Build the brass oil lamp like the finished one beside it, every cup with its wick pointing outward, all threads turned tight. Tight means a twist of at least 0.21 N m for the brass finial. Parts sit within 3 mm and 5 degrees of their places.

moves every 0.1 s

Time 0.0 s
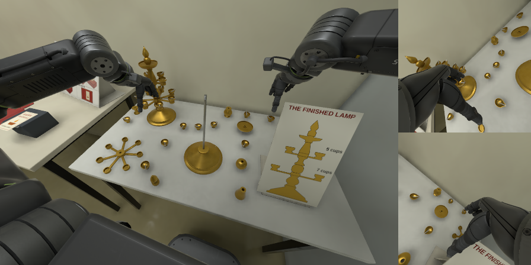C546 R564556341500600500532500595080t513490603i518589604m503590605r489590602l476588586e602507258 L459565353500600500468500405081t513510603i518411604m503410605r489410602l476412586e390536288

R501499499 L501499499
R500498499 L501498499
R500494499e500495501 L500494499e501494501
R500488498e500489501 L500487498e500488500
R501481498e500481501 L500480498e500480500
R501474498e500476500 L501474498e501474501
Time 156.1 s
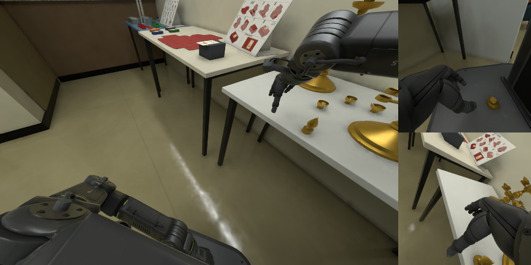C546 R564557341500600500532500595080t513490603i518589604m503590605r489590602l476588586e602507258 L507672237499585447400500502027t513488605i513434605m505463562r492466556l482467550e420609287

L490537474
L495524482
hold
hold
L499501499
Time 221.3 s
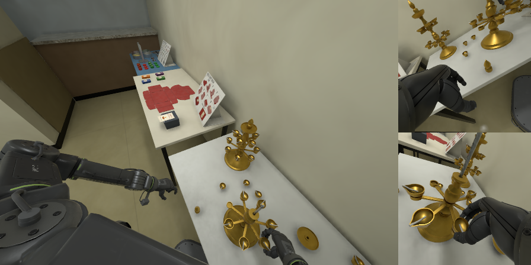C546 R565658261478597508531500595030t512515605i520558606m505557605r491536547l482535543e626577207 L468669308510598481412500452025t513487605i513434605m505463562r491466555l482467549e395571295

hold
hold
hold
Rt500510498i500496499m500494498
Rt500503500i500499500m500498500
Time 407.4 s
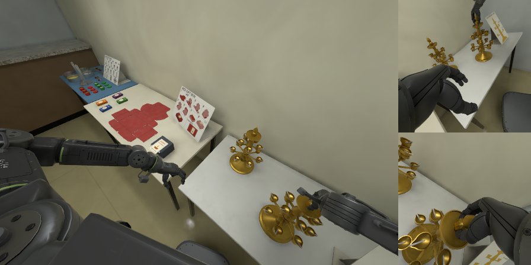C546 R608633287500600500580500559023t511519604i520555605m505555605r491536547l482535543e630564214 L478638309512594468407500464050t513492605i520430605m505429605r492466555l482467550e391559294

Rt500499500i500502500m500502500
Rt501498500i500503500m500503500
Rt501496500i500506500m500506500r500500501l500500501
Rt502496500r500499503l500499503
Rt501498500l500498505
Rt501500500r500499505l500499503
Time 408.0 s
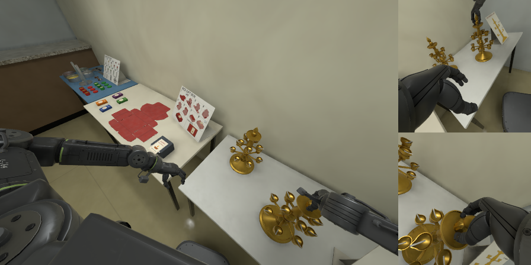C546 R608633287501600500580500559034t512515604i520562605m505561605r491535549l481534545e630564214 L478638309512594468407500464050t513492605i520430605m505429605r492466555l482467550e391559293

R500499499500495500500
R500499499500477500500m501501500r500500503l501500501
R500499499500456501500
R499499498500441501500r500500502l501500501
R499499498500434501500l500500501
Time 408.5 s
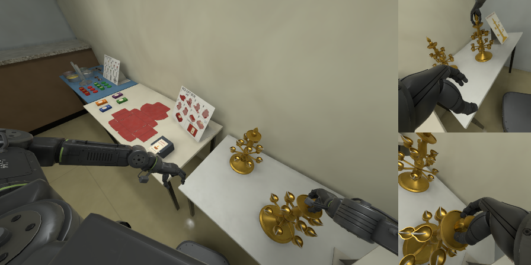C546 R608633287500600498554502584034t512516604i520562605m505563605r492534554l482533548e630560206 L478638309512594468407500464050t513492605i520430605m505429605r492466555l482467550e391559293

R500498498501436500500l500500501
R500497499502439501500r500500501l500500501
R501496501503444501500l500500501
R501496502503446501500l500500501
R501496502502445501500
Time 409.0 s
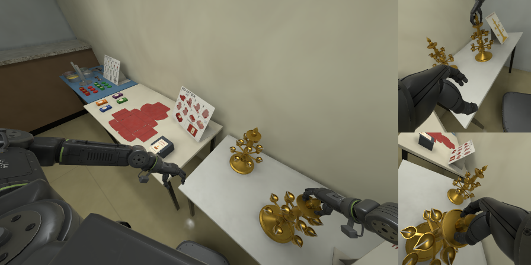C546 R608633286501600497473503596034t512516604i520562605m506563605r492534555l482533549e629556200 L478638309512594468407500464050t513492605i520430605m505429605r492466555l482467550e391559294

R500497501502441501500
R498497501502436502500
R497497501501433503500e503513539
R497497500501431503500
R498497500500430502500
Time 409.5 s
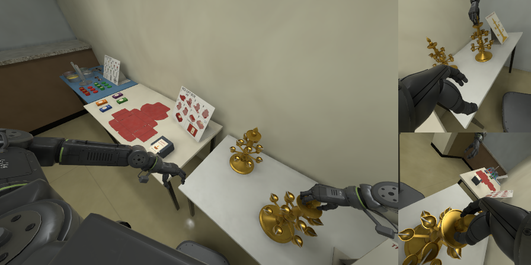C546 R608633287502600499409502542034t512516604i520562605m506563605r492534555l482533549e630560212 L478638309512594468407500464050t513492605i520430605m505429605r492466555l482467550e391559294

R498497499500434502500e497510552
R498498499500440501500e496501551
R498499499499448500500e495488550
R500498499499464500500e496484537
hold
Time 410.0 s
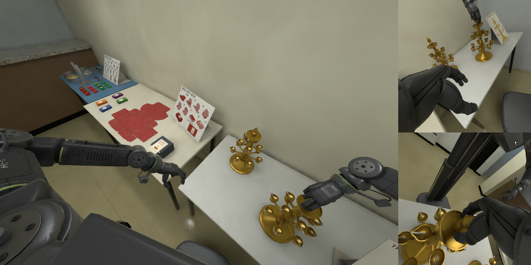C546 R607633286500600501406500465034t512516604i520562605m506563605r492534555l482533549e629560230 L478638309512594468407500464050t513492605i520430605m505429605r492466555l482467550e391559293

hold
hold
hold
hold
Rt500504500i500496500m500496500
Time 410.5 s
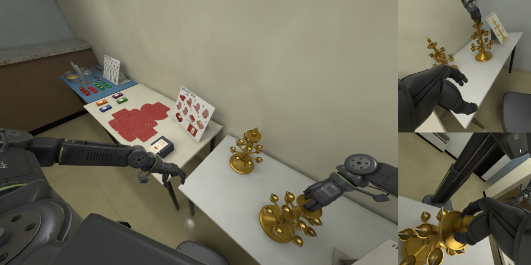C546 R608633286500600500409500459034t512516604i520562605m506563605r492534555l482533549e629559232 L478638309512594468407500464050t513492605i520430605m505429605r492466555l482467550e391559293

hold
Rt500504500i500495500
Rt500501500i500495500m500496500
Rt500499500i500496500
Ri500495500m500496500
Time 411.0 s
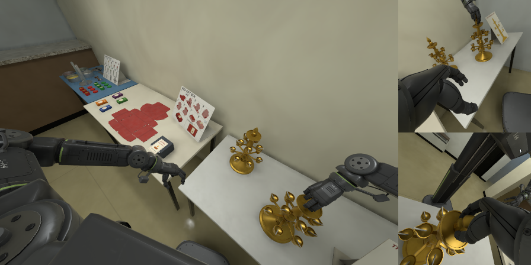C546 R608633286500600500409500459025t513518604i520555605m506556605r492534555l482533549e629559232 L478638309512594468407500464050t513492605i520430605m505429605r492466555l482467550e391559293

Ri499500500m500496500
Rm500496500
Rt500503500i499498500m499500500
Rt501508499i500495499m500498499r500500499
Rt501512498i500493498m500496498r500500497l501500498
Rt501510498
R499500499500514500500t500510498i499493498m500494498e502495492
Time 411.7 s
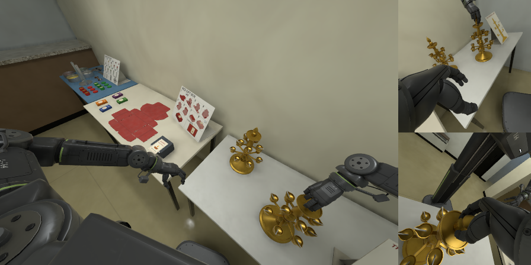C546 R608633286500600500409500459022t513520604i520554605m506555605r492534553l482533548e629559232 L478638309512594468407500464050t513492605i520430605m505429605r492466555l482467550e391559293

R499500499500536499500r500500498l501500498
R500500499500557499500r500500498
R500500500501568500500t501511498r500500498l500500498
R501500500501573500500t502513497i499493498r500500498l500500498
R501500500501574500500t503514497i499492498m499494498r500500498
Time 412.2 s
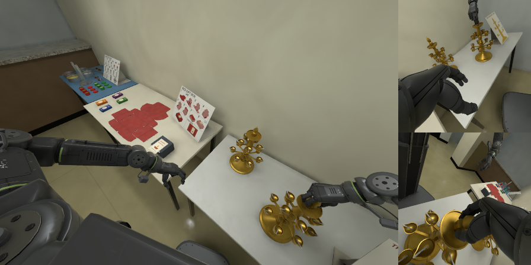C546 R608632287502600499407502537021t512520604i521553605m506554605r492534550l482533545e631557217 L478638309512594468407500464050t513492605i520430605m505429605r492466555l482467550e391559293

R502500499501571501500t503515496m499493498r500500498l500501498
R502501499502566501500i498492498r500501498
R501501499502560501500
R501501499502556500500t502513497i498491497l500501499
R500501499502554500500
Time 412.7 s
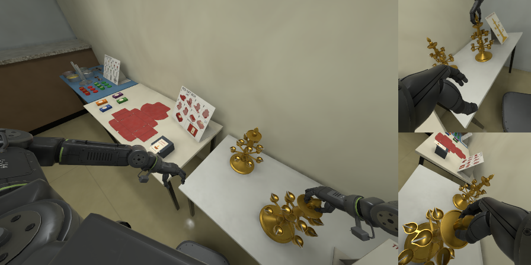C546 R609633287501600498469502595021t513521604i520554605m505555605r492535548l482535543e630555201 L478638309513594468407500464050t513492605i520430605m505429605r492466555l482467550e392559293

R500501499502554500500
R501500499502557500500m500492497r500501499
R501500499502562499500e504504520
R502500499502568499500
R502499499503566498500
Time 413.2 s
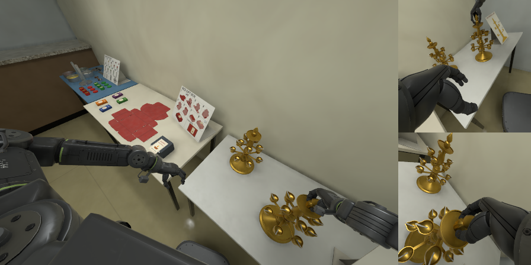C546 R608633287499600498550502587021t512521604i521554605m506555605r492536547l482535543e630557204 L478638309512594468407500464050t513492605i520430605m505429605r492466555l482467550e391559293

R501499499502559498500e503506550
R500500499501550498500e501498554
R501500498500534498500t503514496e500492543
hold
hold
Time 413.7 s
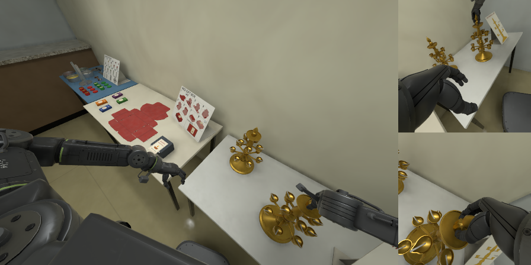C546 R609633286500600500587500549021t513520604i521553605m506554605r492536547l482535543e631556220 L478638309512594468407500464050t513492605i520430605m505429605r492466555l482467550e391559293

hold
Rt503513497i498492498m499494498
R500500499500501500500t502510498i498493498m500495498
hold
Rt502511498
Rt502510498m500496499
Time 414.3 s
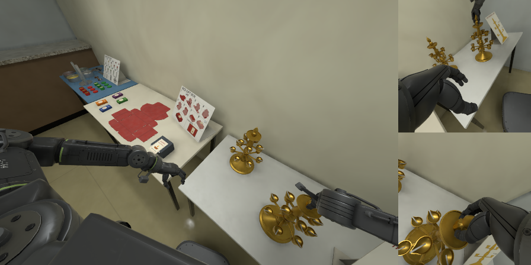C546 R609633287500600500588500547023t513519604i520554605m506555605r492536547l482535543e631556222 L478638309512594468407500464050t513492605i520430605m505429605r492466555l482467550e391559293

Rt501505499i499497499m500498499
Rt500501500i500501500m499500500
Rt500499500m500501500
Rt500498500i500501500m500502500
Rt500498500i500502500m500502500
Rt500497500i500503500m500503500
R500499499t500496500i500507500m500506500r500500502l500500502
Rt500498500r500499503l500499503
Rt499500500r500498506l500498505
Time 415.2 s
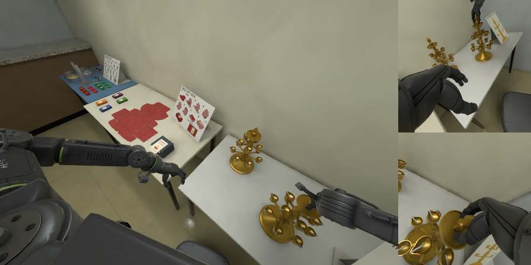C546 R609633287500600500588500547034t513515604i520562605m506562605r492535549l482534545e631556222 L478638309512594468407500464050t513492605i520430605m505429605r492466555l482467550e391559293

hold
R500499499500488500500r500500503l500500503
R500500499500466500500t500501500r500500502l500500501
R499500499500446500500l500500501
R499500498500433500500r500500502l501499502
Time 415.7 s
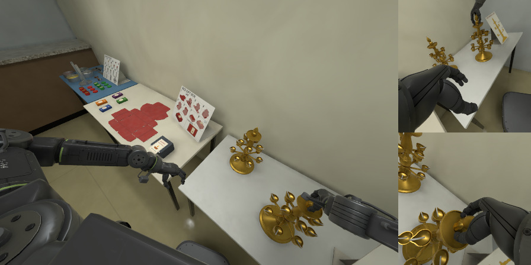C546 R609633287500600499565501576034t512516604i520563605m506562605r492534554l482533549e631556214 L478638309512594468407500464050t513492605i520430605m505429605r492466555l482467550e391559293

R499499497501430500500
R499498498501433500500
R500498499502438501500
R500497501502443501500
R501497502503447501500
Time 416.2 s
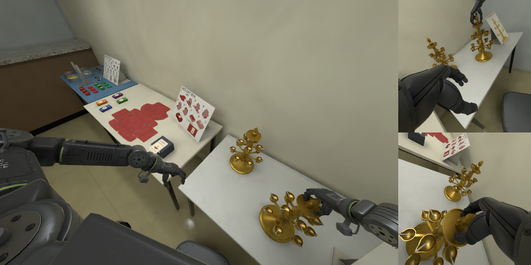C546 R608634286501600497482503598034t512516604i520563605m506562605r492534555l482532550e630555201 L478638309512594468407500464050t513492605i520430605m505429605r492466555l482467550e391559294

R501497502503448501500
R500497501502447502500
R499497501501441502500
R497497501501435502500
R497497501501430502500
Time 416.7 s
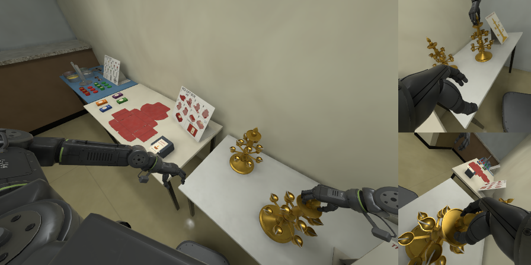C546 R609633286502600499417502556034t512516604i520563605m506562605r492534555l482532550e631555209 L478638309512594468407500464050t513492605i520430605m505429605r492466555l482467550e391559294

R497498500501428502500
R497498500500426502500e496504561
R498499499499427502500e493501560
R498498499499442501500
R499499499499465500500
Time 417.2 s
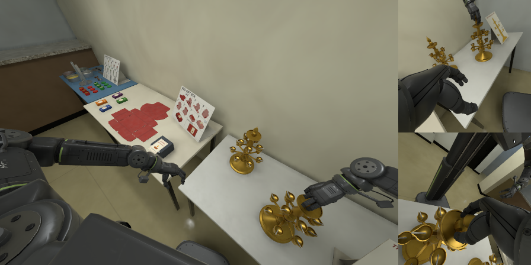C546 R608632286500600501406500467034t512516604i520563605m506562605r492534555l482532550e630555230 L478637309512594468407500464050t513492605i520430605m505429605r492466555l482467550e391559293

hold
R500499498
hold
hold
Rt500504500i500496500m500497500
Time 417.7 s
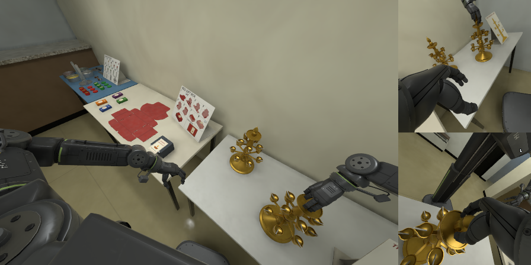C546 R608632286500600500409500459033t512516604i520563605m506562605r492534555l482532550e629555233 L478637309512594468407500464050t513492605i520430605m505429605r492466555l482467550e391559293

Rt500505500i500495500m500495500
Ri500495500
Rt500504500i500494500m500495500
Rt500499500i500494500m500495500
Ri500496500m500495500
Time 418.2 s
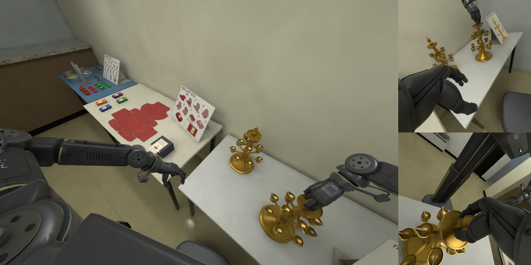C546 R608632286500600500409500459024t512519605i520555606m506556605r492534555l482532550e629555233 L478637309512594468407500464050t513492605i520430605m505429605r492466555l482467550e391559293

Rt500505499m500499499
Rt501512497i499496498m500498498r500500498l500501498
Rt502518496i499494498m499495498l500500498
Ri499493498m499494498r500500497
R499499498500506500500t501515496i499492498m500493498l501500498
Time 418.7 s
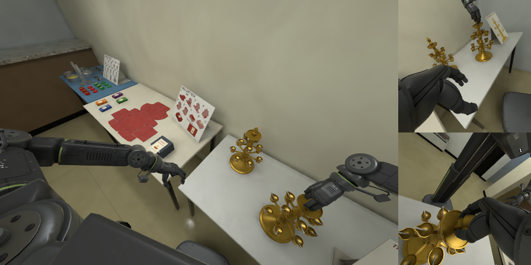C546 R608632286500600500409500459021t513522604i520555606m505556605r492534553l482533548e629555233 L478637309512594468407500464050t513492605i520430605m505429605r492466555l482467550e391559293

R499500498500526500500r500500498
R499500499500547500500r500500498l501500498e506498466
R499500499500562500500r499500498l500500498
R500500499500568500500
R500500499501571500500t502515496r500500498l500500498
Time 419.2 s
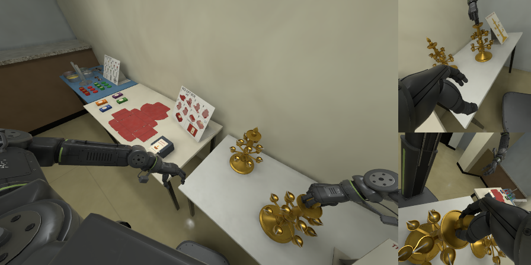C546 R608633287501600499404502526021t512522604i520554605m506556605r491534550l482533545e631555220 L478638309512594468407500464050t513492605i520430605m505429605r492466555l482467550e391559293

R500500500501570500500
R501500499502567500500
R501500499502563501500t503515496r500501498l500501499
R501500499502558501500
R500500499502555501500
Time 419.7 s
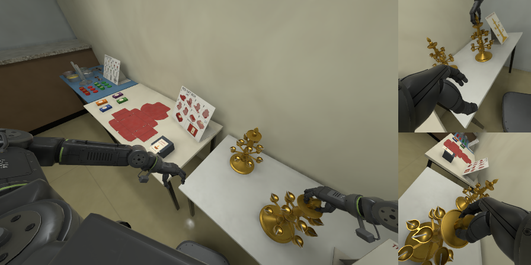C546 R609633286501600498460503592021t513522604i521555606m506556605r492535548l482534544e630555202 L478638309513594468407500464050t513492605i520430605m505429605r492466555l482467550e392559293

R500500499502554500500
R500500499502554500500
R501499500502558499500
R501499500503564499500t503513496i498491497m499491497r499501499l500501499
R502499500503569499500
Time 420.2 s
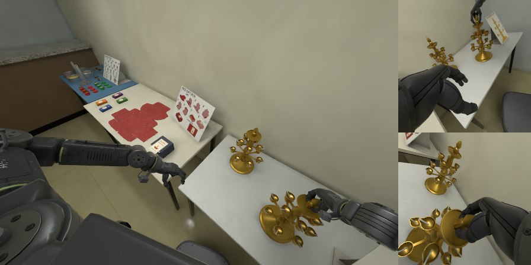C546 R608633286499600498538502593021t513523604i520555605m506556605r492535547l482534543e630556202 L478638309512594468407500464050t513492605i520430605m505429605r492466555l482467550e391559293

R502499500503571498500e504506556
R501499499502558498500
R501499499501537498500
Rt502515496i499492498m500494498r500501500
hold
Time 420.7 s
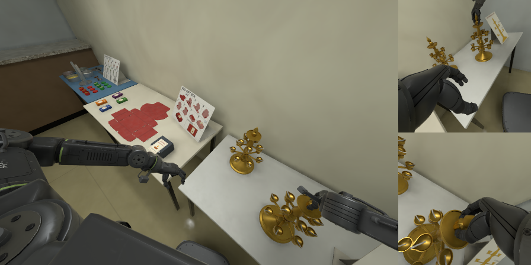C546 R609633286500600500584500554021t513521604i520554605m505555605r491536547l482535543e631558217 L478638309512594468407500464050t513492605i520430605m505429605r492466555l482467550e391559293

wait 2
Rt501511498i499495499m500496499
Rt500503500i500499500m500499500
Rt500499500i500501500m500501500
Rt500499500i500501500m500501500
Rt500499500i500502500m500502500
Rt500498500i500503500m500503500
Rt500496500i500506500m500505500r500500501l500500501
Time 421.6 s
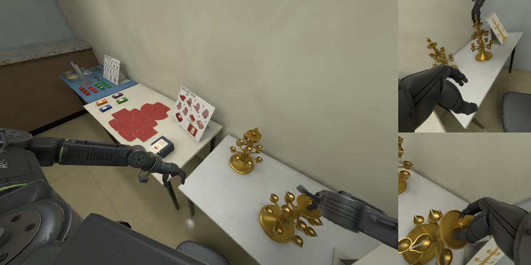C546 R609633287500600500584500554026t513518605i521557606m506558605r491536547l482535543e631558219 L478638309512594468407500464050t513492605i520430605m505429605r492466555l482467550e391559293

Rt499496500m500505500r500498503l500499503
Rt499498500i499504500r500498506l501498505
Rt499500500r500499503
R500499499500495500500t500501500r500500502l500500503
R500499499500475500500r500500502l500500502
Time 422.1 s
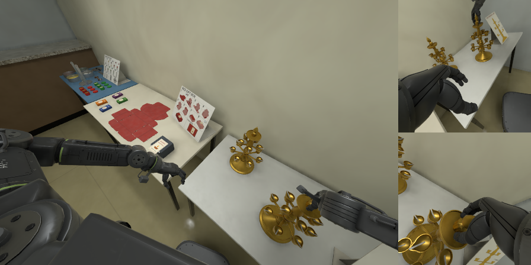C546 R609633287500600500584500554034t513515605i520563606m506563605r491535552l482533548e631558218 L478638309512594468407500464050t513492605i520430605m505429605r492466555l482467550e391559293

R500499499500454500500
R499500498500437500500
R499499498500431500500r500500502l500500501
R499499498501434500500
R500498499502439501500
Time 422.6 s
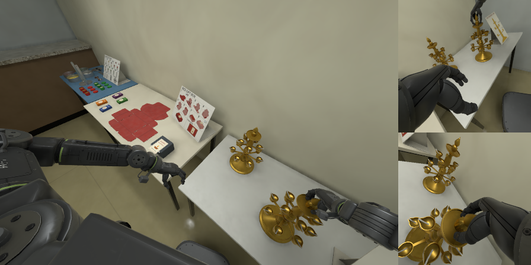C546 R608633286500600497523503597034t513516605i520563606m506563605r491534555l482533550e630556203 L478638309512594468407500464050t513492605i520430605m505429605r492466555l482467550e391559294

R501498500502444501500r500499501
R501497501503448501500
R501497502503447501500
R500497502502445501500
R499497501502441502500e506497533
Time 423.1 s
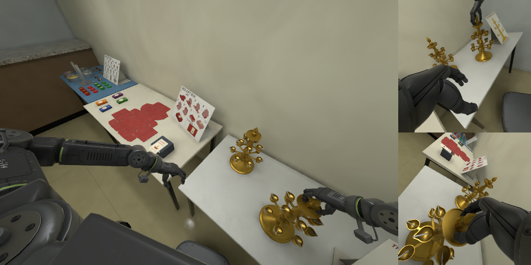C546 R609634286502600498449503586034t513516605i520563606m506563605r492533556l482533550e630555203 L478638309512594468407500464050t513492605i520430605m505429605r492466555l482467550e391559293

R498497501501435502500
R498497501501431503500
R498497501500428502500
R497497500500427502500
R498498499500426501500e493501561
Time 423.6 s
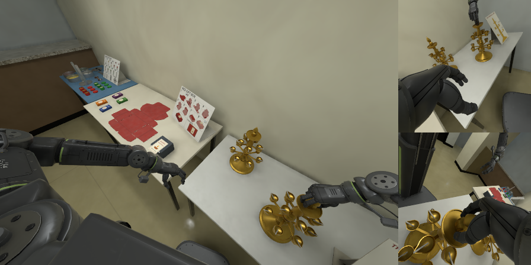C546 R608633286501600500401501510034t513516605i520563606m506563605r492533556l482533550e631555221 L478638309512594468407500464050t513492605i520430605m505429605r492466555l482467550e391559293

R498498498499435501500
R499498499499456500500
R500499498498477500500
R500499498e497497512
Le501501501
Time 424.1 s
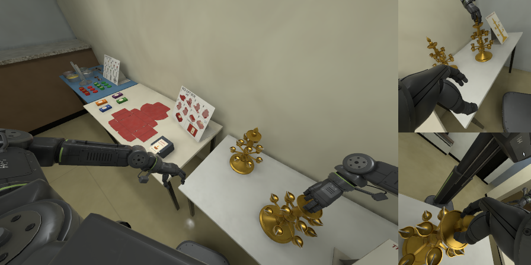C546 R608633286500600500412500453034t513516605i520563606m506563605r492533556l482533550e629555234 L478638309512594468407500464050t513492605i520430605m505429605r492466555l482467550e391559293

hold
hold
Rt500502500i500497500m500498500
Rt500505500i500494500m500495500
Rt500505500i500494500
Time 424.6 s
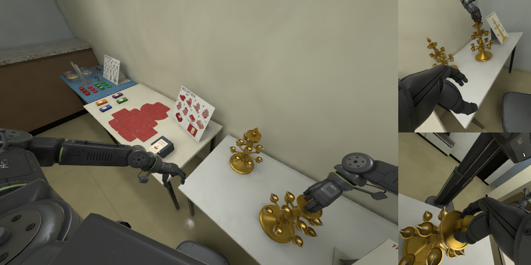C546 R608633286500600499412500453030t513518605i520560606m506561605r492533556l482533550e629555235 L478638309512594468407500464050t513492605i520430605m505429605r492466555l482467550e391559293

Rt500505500i500494500m500495500
Rt499500500i500494500m500495500
Ri500494500m500495500
Rt500504499i500498499m500499499
Rt501511497i499497498m499497498r500501498l501500499
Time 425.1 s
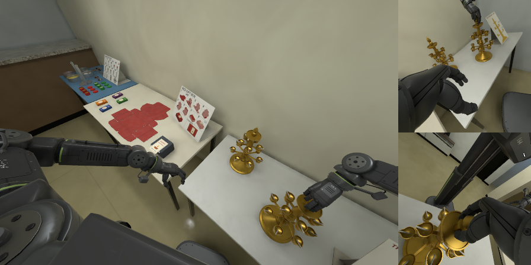C546 R608633286500600499412500453023t512519605i520554606m506555606r492533556l482533550e629555235 L478638309512594468407500464050t513492605i520430605m505429605r492466555l482467550e391559293

Rt502517496i499495498m499495498r500500497l501500498
Rt502517496i499493498m499493498
R499499499501501500500i499492498r500500498l501500498
R499499499501518500500m500492497r500500498l501500498e503498489
R499500500501540499500t501515496r500500498
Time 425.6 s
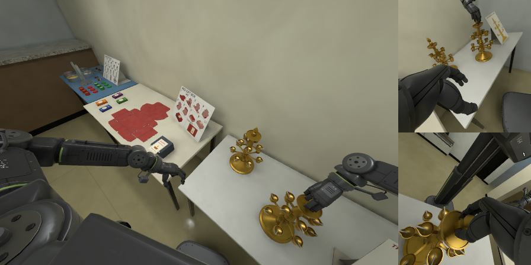C546 R608633286500600500410500456020t513522604i520554605m505556605r492534552l483533547e629555234 L478638309512594468407500464050t513492605i520430605m505429605r492466555l482467550e391559293

R499500500500559500500m500493497r500500498l500500498
R499500500500569500500
R500500500500572501500r500500498l500500498e504499443
R500500501501573500500
R501500501501570500500
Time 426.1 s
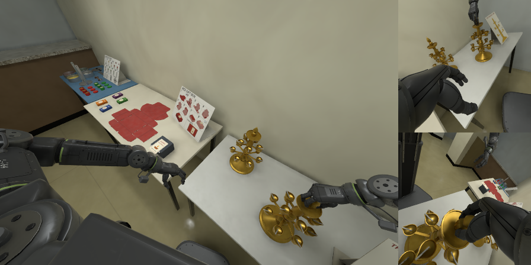C546 R608633287501600499410502543020t513522604i520554605m505556605r492533550l482533544e631555215 L478638309512594468407500464050t513492605i520430605m505429605r492466555l482467550e391559294

R501500501502566500500r500501498l500501499
R501500500502561501500
R501500500502556501500
R501500500502553501500
R501500500502552500500
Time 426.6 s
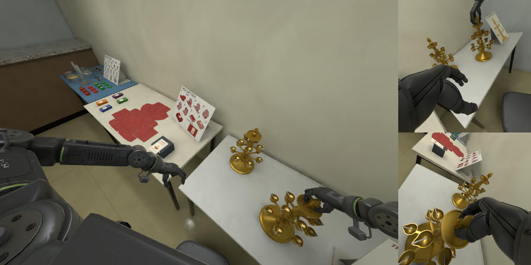C546 R609633287500600498472502596020t513522604i520554605m505556605r492534548l482534543e630555201 L478638309512594468407500464050t513492605i520430605m505429605r492466555l482467550e392559294

R501500500502554499500
R502499500502560499500
R502499500502566498500
R502499500502571498500
R502499499502569498500
